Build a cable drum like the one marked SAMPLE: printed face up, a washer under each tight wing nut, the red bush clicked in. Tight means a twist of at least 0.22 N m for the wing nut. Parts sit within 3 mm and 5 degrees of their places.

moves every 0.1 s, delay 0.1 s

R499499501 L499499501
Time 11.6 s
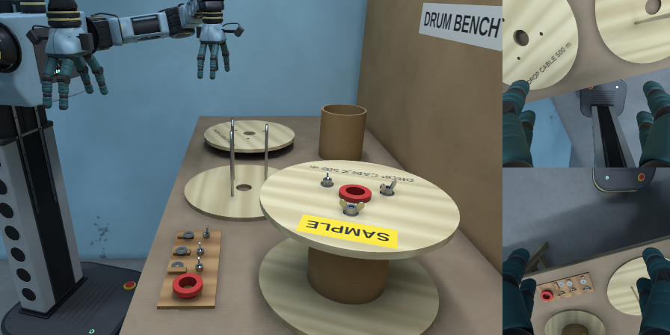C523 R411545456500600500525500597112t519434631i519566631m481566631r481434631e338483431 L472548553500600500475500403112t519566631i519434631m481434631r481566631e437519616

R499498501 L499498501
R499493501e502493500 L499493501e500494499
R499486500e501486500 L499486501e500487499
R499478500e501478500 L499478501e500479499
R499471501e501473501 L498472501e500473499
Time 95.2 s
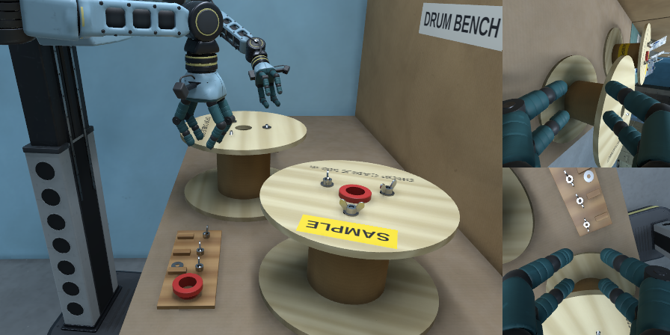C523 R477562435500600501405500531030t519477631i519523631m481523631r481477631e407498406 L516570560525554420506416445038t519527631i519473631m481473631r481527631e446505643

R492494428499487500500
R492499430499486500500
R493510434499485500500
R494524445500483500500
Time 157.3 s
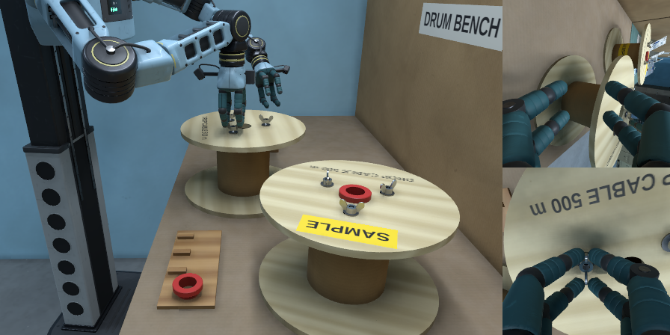C523 R489567489500600500510500599006t519489631i519512631m481511631r481489631e436528436 L516570560525554420506416445038t519527631i519473631m481473631r481527631e446505643

R503483501493493504500t500493500i500506500e520485507
R505485502490490506500i500502500e527478511
R506489503488488508500e530474513
R507493503487487509500e530474517
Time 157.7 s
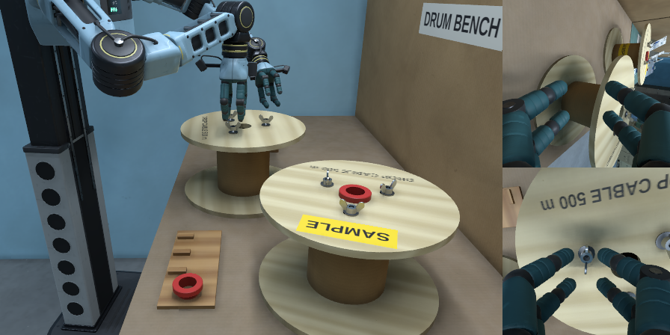C523 R490562489496600492502508600023t519480631i519519631m481520631r481480631e443522439 L516570560525554420506416445038t519527631i519473631m481473631r481527631e446505643

R507494502487487510500e529474519
R506495502489488509500e525476518
R505496501491490508500e520478515
R503497500494494505500e513484510
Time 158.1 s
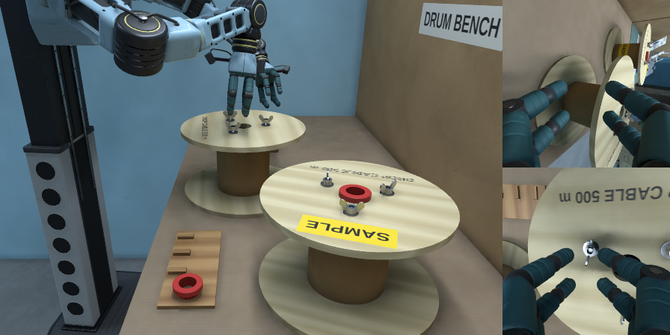C523 R493560490487597477486521597023t519480631i519520631m481520631r481480631e452515444 L516570560525554420506416445038t519527631i519473631m481473631r481527631e446505643

hold
hold
hold
hold
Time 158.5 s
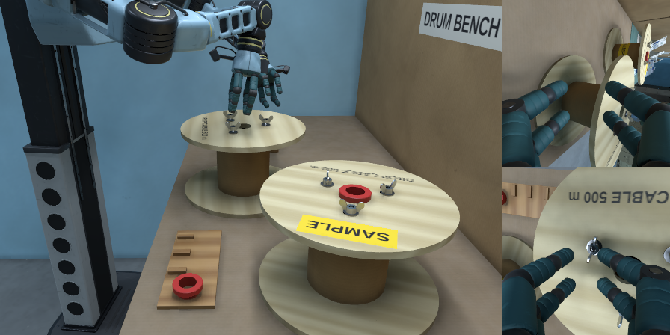C523 R493560490485595473482524595023t519480631i519520631m481520631r481480631e453512445 L516570560525554420506416445038t519527631i519473631m481473631r481527631e446505643

Rt500503501i500500501m500500501r500500501
Rt500514502i500495502m500497502r500503503
Rt500533498i500494507m500494507r500506507
Rt500547488i500493507m500492507r500508507
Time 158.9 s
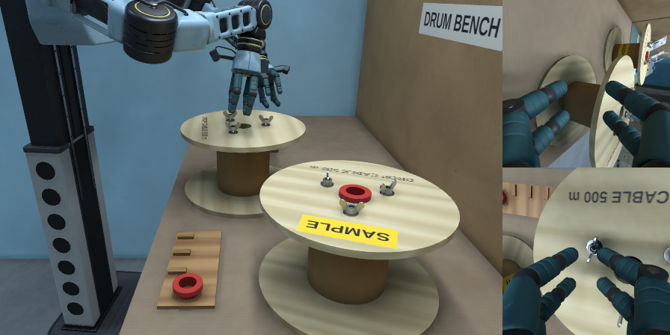C523 R494560490485595473482524595006t519495633i519517634m481518634r481482634e453512445 L516570560525554420506416445038t519527631i519473631m481473631r481527631e446505643

Rt500539485i500494505m500493505r500507505
Ri500493502
Rt500520486i500489500m500496500r500504500
Rt499512491i500492500
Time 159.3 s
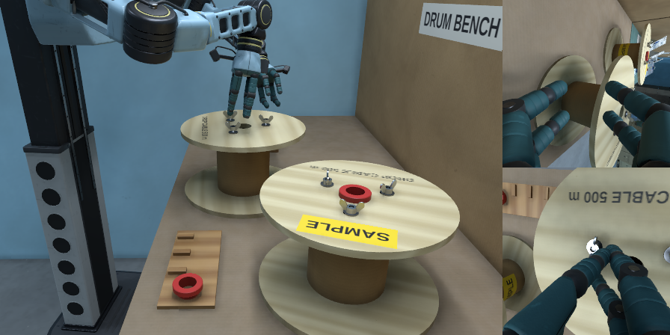C523 R493560490485595473482524595000t519519629i519529641m481511639r481488639e453512445 L516570560525554420506416445038t519527631i519473631m481473631r481527631e446505643

Rt495504496i500479494m500495495r500505495
Rt490493501i500482484m500500484r500501484
Rt487486501i500485470m500503471r500497472
Rt489486501i500487468m500505474r500495474
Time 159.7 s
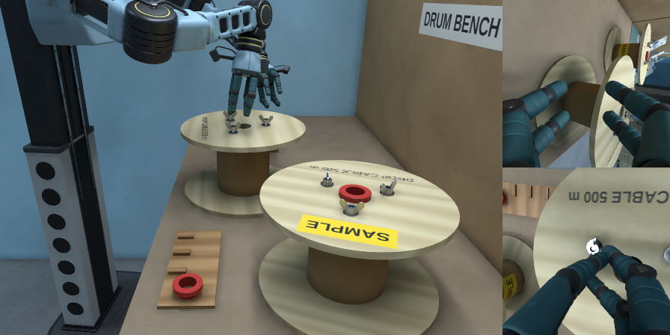C523 R494560490485595473482524595000t509511630i519520631m481508626r481492626e453512445 L516570560525554420506416445038t519527631i519473631m481473631r481527631e446505643

Rt494489501i500495479
Rt495493500i500499488m500503493
Rt497496500i500502495m500503497r500497497
Ri500501497m500501497r500499497
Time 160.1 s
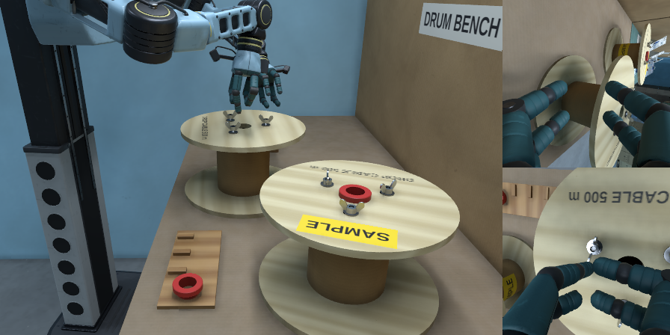C523 R494560490485595473482524595000t502499631i519513608m481513609r481488609e453512445 L516570560525554420506416445038t519527631i519473631m481473631r481527631e446505643

R496504504t499500501i500500498m500500497r500500497e502499502
R490512513e504496504
R488520516t499502500e505494505
R491523512t500501500e505493505
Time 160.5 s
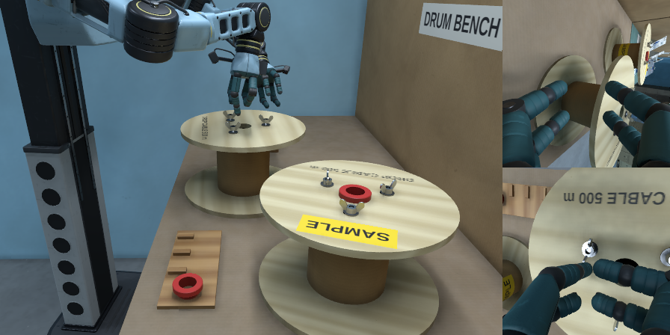C523 R492563493485595473482524595000t501500632i519514606m481512606r481488606e454511446 L516570560525554420506416445038t519527631i519473631m481473631r481527631e446505643

R501519502t500501500i500499499e505490502
R512513490e504489500
R515507480e501490494
R507503472
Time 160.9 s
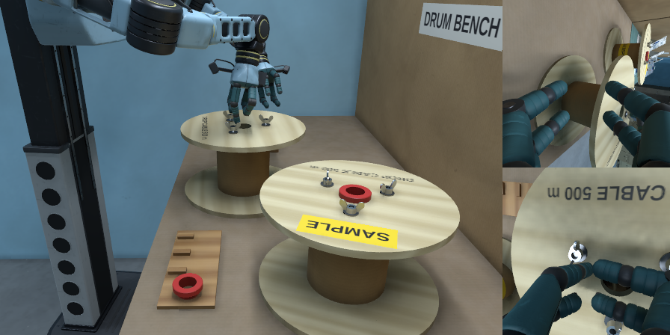C523 R494569492485595473482524595000t501500632i519513605m481512606r481488606e455508446 L516570560525554420506416445038t519527631i519473631m481473631r481527631e446505643

R494501471
R480500476
R472500488t500496502
R469500502
